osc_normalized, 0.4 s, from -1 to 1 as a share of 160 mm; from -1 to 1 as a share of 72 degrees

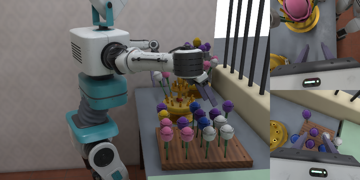R 433 -330 236, 47 -15 -87, -22 -97 5, 70. L 479 179 141, -11 -40 -91, -96 27 -1, 54. Base. Camera -320 -1118 704, 41 84 -36, 89 -45 -3

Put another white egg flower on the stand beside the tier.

[0.035, -0.409, -0.235, 0.034, -0.011, -0.098, -0.09, 0.000, 0.000, 0.000, 0.000, 0.000, 0.000, 0.15, 0.000, 0.000, 0.000]
